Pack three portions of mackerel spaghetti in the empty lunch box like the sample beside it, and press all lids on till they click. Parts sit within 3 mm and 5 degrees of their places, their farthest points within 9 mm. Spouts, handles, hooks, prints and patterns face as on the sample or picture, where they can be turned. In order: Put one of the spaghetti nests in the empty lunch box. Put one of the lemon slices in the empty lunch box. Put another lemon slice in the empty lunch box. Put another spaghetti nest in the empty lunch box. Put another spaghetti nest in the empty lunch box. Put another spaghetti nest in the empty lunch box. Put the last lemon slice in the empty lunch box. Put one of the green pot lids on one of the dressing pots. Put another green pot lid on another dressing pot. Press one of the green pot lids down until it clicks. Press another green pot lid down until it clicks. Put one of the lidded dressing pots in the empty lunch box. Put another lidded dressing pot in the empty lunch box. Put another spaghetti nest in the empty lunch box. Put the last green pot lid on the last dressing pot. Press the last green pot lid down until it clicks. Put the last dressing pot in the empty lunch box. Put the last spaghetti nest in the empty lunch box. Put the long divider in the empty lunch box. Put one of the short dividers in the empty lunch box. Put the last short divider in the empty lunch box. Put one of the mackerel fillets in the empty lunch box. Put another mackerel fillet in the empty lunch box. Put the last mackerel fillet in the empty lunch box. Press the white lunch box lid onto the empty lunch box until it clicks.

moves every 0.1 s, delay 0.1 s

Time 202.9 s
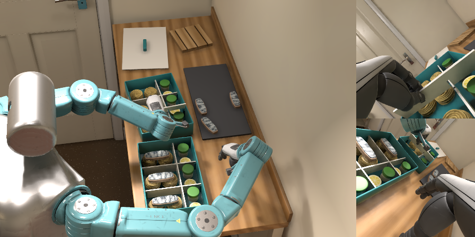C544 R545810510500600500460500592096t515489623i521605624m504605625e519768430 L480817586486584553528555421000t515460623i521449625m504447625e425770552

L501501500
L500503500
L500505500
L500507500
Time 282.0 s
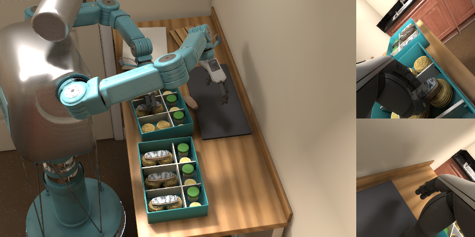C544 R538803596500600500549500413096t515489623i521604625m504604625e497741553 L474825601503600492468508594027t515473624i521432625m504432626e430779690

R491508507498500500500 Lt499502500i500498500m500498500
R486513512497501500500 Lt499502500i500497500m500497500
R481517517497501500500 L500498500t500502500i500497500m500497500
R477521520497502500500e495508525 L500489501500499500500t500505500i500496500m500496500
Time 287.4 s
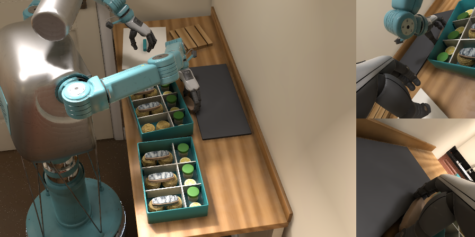C544 R516833615500599488547489412083t515500625i521595626m504600625e490761578 L466805665500600500402500519039t515480624i521426625m504426626e389763720

Rt500497499i500498499
Rt500501500i500499500m500499500
Rt501506501i500497501m500498500
Rt500504500i500498500m500495500
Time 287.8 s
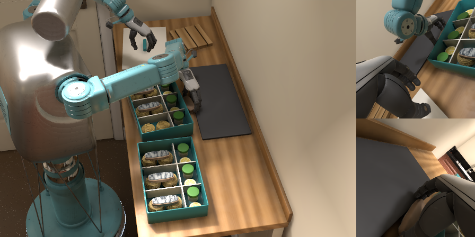C544 R516833615500599488547489412087t515495625i521594625m504600625e490761578 L466805665500600500402500519039t515480624i521426625m504426626e389763720

hold
Rt500493499i500508500m500503500
Rt500488498i500514499m500510500
Rt500488497m500511500
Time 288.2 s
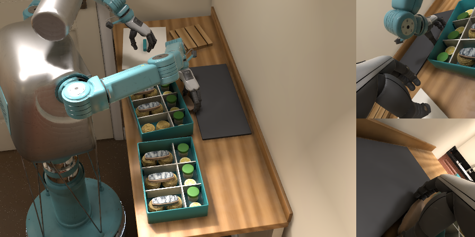C544 R516833615500599488547489412089t515495625i521598626m504599625e490761578 L466805665500600500402500519039t515480624i521426625m504426626e389763720

Rt500495499m500506500
Rm500501500
Rm500499500
hold
hold
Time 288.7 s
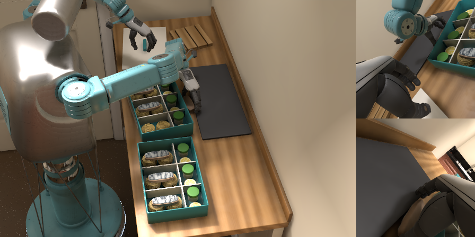C544 R516833615500599488547489412096t515487623i521604625m504607625e490761578 L466805665500600500402500519039t515480624i521426625m504426626e389763720

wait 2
R500500500500501500500
R499500498502504500500
R497500497503508500500
R497499497503510500500
R497499497503509500500
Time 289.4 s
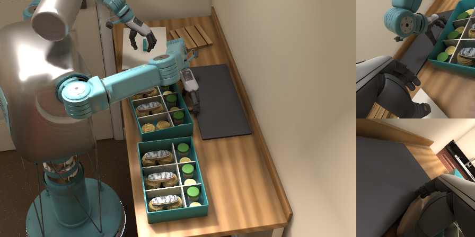C544 R515833614499600491540492409096t515487623i521604625m504607625e491761577 L466805665500600500402500519039t515480624i521426625m504426626e389763720

R498500498502505500500
hold
hold
hold
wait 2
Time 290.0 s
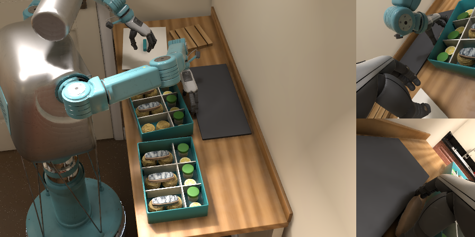C544 R514833614499600493534494406096t515487623i521604625m504607625e492761576 L466805665500600500402500519039t515480624i521426625m504426626e389763720

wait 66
R499500500502500496500
R497500500504500493500
R496500499504500492500
R497500499503500492500
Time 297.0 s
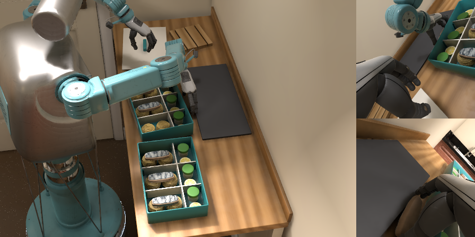C544 R514833614505600496533495406096t515487623i521604625m504607625e492760574 L466805665500600500402500519039t515480624i521426625m504426626e389763720

R498500499502500495500
R499500500
hold
hold
Rt500507502i500498501m500498500
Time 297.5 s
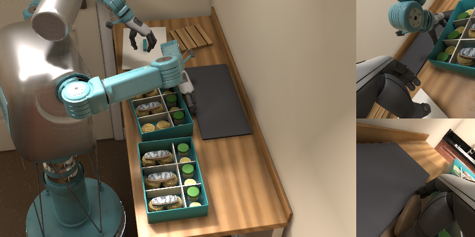C544 R513833614511599499533495406096t515487623i521604625m504607625e493759573 L466805665500600500402500519039t515480624i521426625m504426626e389763720

Rt500510502i500493501m500492500
Ri500488501m500488500
Rt500506500i500490500m500488500
Rt500499500i500502500m500501500
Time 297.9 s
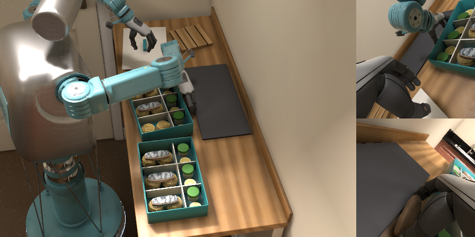C544 R513833614511599499533495406087t515495625i521596626m504598625e493759573 L466805665500600500402500519039t515480624i521426625m504426626e389763720

Rt500505501i500503500m500503500
Rt500510502i500500501m500503500
Rt500513501i500492501m500496500
hold
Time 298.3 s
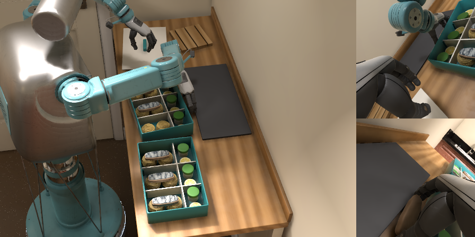C544 R513833614511599499533495406085t515498625i521599626m504599625e493760573 L466805665500600500402500519039t515480624i521426625m504426626e389763720

Ri500491501
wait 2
Rt501509501m500497500
hold
R500498500
R501495500
R501492500
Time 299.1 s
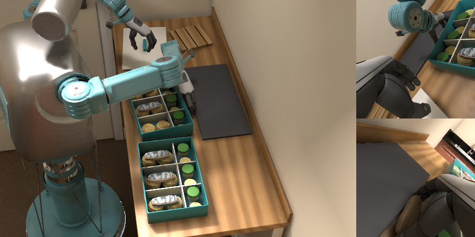C544 R513833614511599499533495406080t515501625i521595626m504596625e493759573 L466805665500600500402500519039t515480624i521426625m504426626e389763720

R502489500500500502500
R505485501499500503500
R508483502498500504500
R512482502498500505500
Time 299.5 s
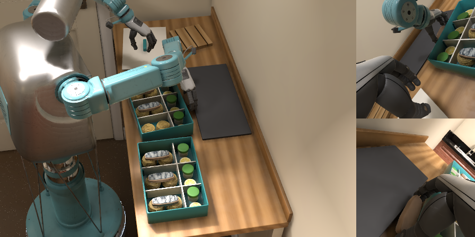C544 R514828614509600498533495406080t515501625i521595626m504596625e493757572 L466805665500600500402500519039t515480624i521426625m504426626e389763720

R515483503498500506500
R511489502
hold
R500500500500500500500
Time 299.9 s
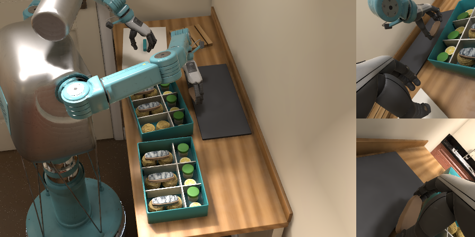C544 R519822615502600496534495406080t515501625i521595626m504596625e492755574 L466805665500600500402500519039t515480624i521426625m504426626e389763720

R500500500
hold
Lt500501500i500499500m500499500
R500496500 L500496500t500503500i500498500m500498500
R500491500e499491500 L501491500499500500500
R500483500 L503488500498500500500
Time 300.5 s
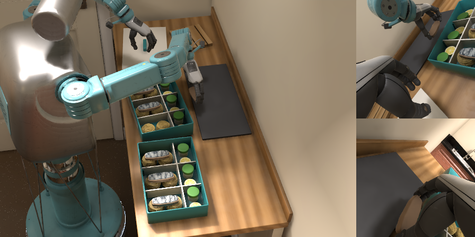C544 R519821615502600496534495406080t515501625i521595626m504596625e492755574 L466805665500600500402500519041t515481624i521425625m504425626e389763720

R500477500 L506487500496499501500
R500472500e498481498 L509487500494498502500
R501468500501500501500e496474498 L512489501492498502500
R501468501503500502500e497476495 L515492501490498502500
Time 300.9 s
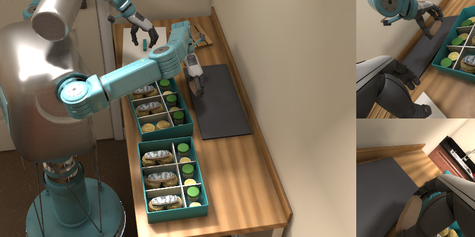C544 R519812615502600496534495406080t515501625i521595626m504596625e492748573 L468799665498600495402499517044t515483624i521424625m504424626e390761720

R502471501505501502500 L517494501489498502500
R503479501507501503500 L520496501487497502500
R503485502508500503500 L523497502485497502500
R504490503510500504500 L524498502484496502500
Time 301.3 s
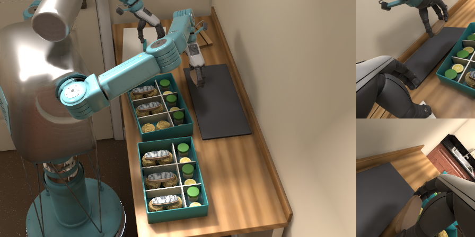C544 R520800615499600503533503406080t515501625i521595626m504596625e491740570 L475796665495597478401499514044t515483624i521424625m504424626e393762719

R505494504513500505500 L524498502484496502500
R506497504515501506500 L524498501484496502500
R506498504517501506500 L523498501483497502500
R506498504518501507500 L523498501484497502500e512508493
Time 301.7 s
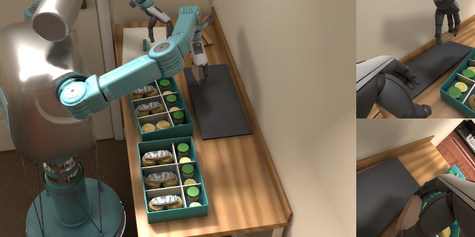C544 R522797618492597521532522408080t515501625i521595626m504596625e494739563 L486795665494589455400498509044t515483624i521424625m504424626e399767717

R506498504518500507500 L523498501484496501500e513508493
R506498504518500507500 L523499501484496501500
R506499505518501506500 L523500501484496501500
R506498506518501506500 L524498501484496501500
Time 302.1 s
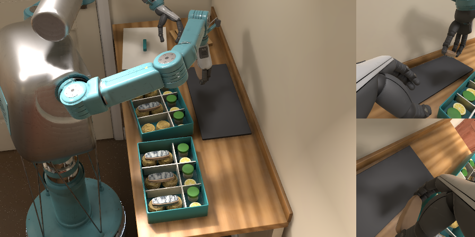C544 R524796620482587546527549417080t515501625i521595626m504596625e497742553 L495794664495575434400497505044t515483624i521424625m504424626e404771714

R506499505518500507500 L523498501484496500500
R506499505518500507500 L523499501483496500500
R507499505518501506500 L523499500483496500500
R506499505518501506500 L523499500484497500500
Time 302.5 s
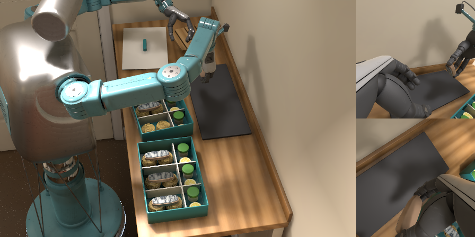C544 R526795624475570567521571433080t515501625i521595626m504596625e500747544 L506792664498557418400497500044t515483624i521424625m504424626e411777708

R506500505518501507500 L523499500484497500500
R506500506518500507500 L523499500484496500500
R506500506519500506500 L521499500485496500500
R505500506519501506500 L519499499487497499500
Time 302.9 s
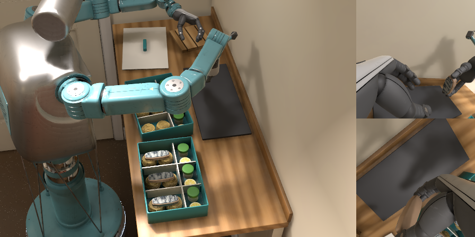C544 R528793627470547583512588455080t515501625i521595626m504596625e501754537 L516791664502535406400496496044t515483624i521424625m504424626e419782701

R505500506518501506500 L518500498488497499500
R505500506517501506500 L516500496489497499500
R505500506516500506500 L513500494491497499500
R504500505514500505500 L512500491492498499500
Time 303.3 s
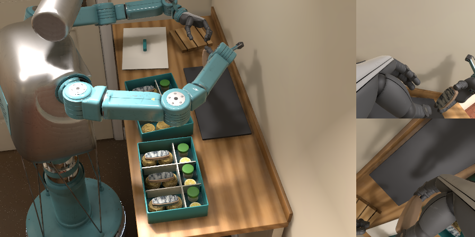C544 R531792630468520593503598480080t515501625i521595626m504596625e501763533 L524790663507517402400496493044t515483624i521424625m504424626e426784692

R503500504512501504500 L512500487493498500500
R503500503509501503500i499493500 L510500482494499500500
R502500503507500502500 L507501480496499500500
R501500503505500501500 L505501481
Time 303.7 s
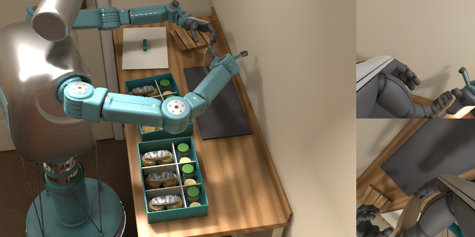C544 R532791632468501595497600498080t515501625i521595626m504596625e500770532 L529790657509507401401496491044t515483624i521424625m504424626e430785686

L503501484
L502500486499500499500e500501498
L501500489
L500500494500500500500
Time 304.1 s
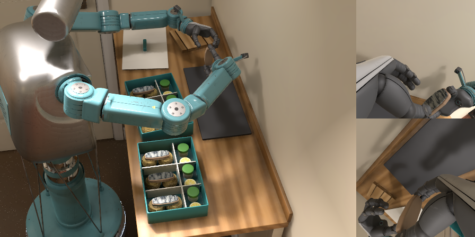C544 R533791633468497595496600502080t515501625i521595625m504596625e500771532 L530790650510505401401496490044t515483624i521424625m504424626e431787685

L500501498
hold
hold
L502501491500502500500
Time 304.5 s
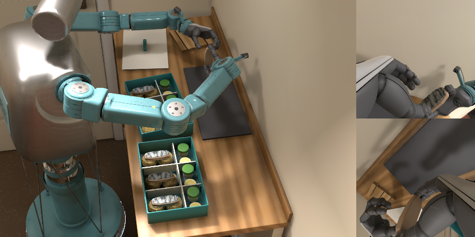C544 R533791633468497595496600502080t515501625i521595625m504596625e500771532 L531790648510505401401496490044t515483624i521424625m504424626e430788685

L504502482500504500500
L504503476500505500500
L503502476
L502501480500502500500
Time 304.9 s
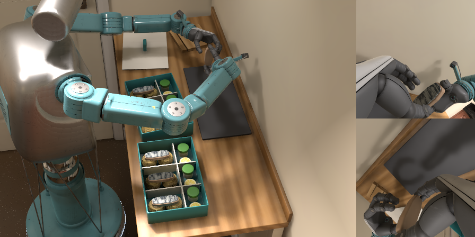C544 R533791633468497595496600502080t515501625i521595625m504596625e500771532 L532791641504504400400496496044t515483624i521424625m504424626e434786680

L501501486
L500501492
hold
L500500501
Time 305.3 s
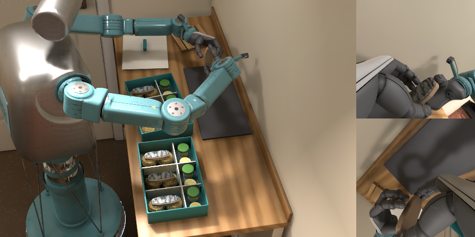C544 R533791633468497595496600502080t515501625i521595625m504596625e500771532 L532791635503504400400496497044t515483624i521424625m504424626e435787677

hold
Lt500496500i500503500m500504500
Lt500491500i500508500m500509500
L500500501t500497500i500503500m500503500
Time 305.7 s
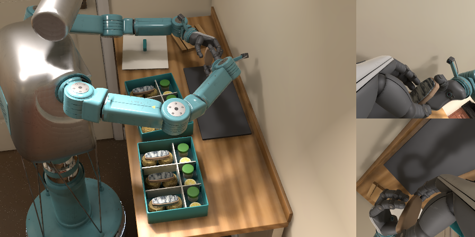C544 R533791633468497595496600502080t515501625i521595625m504596625e500771532 L532791636503504400400496497041t515481624i521425625m504425626e435787677

Lt501494499i500503499m500502499
Lt500499500i500502500m500503500
Rt499508500i500493501 Lt500496500i500504500m500506500
Lt500502500m500505500
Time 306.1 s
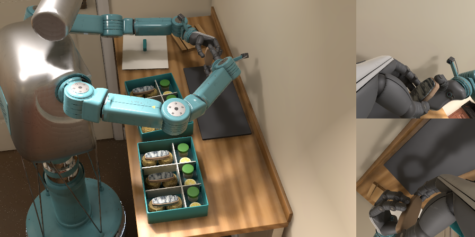C544 R533791633468497595496600502080t515501625i521595625m504596625e500771532 L532791636503504400400496497031t515476624i521430625m504430625e435787677

Li500504500m500500499
Lt500496499i500501500m500502499
Lt501491498i500502499
Lt501488498i500505498m500505499
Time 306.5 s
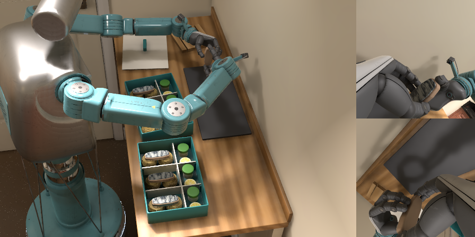C544 R532791633468497595496600502080t514501625i521595625m504596625e500771532 L532791636503504400400496497030t515477624i521432625m504432625e435787677

Li500506498
hold
Rt501508501
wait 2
Rt500505500i500497500m500499500
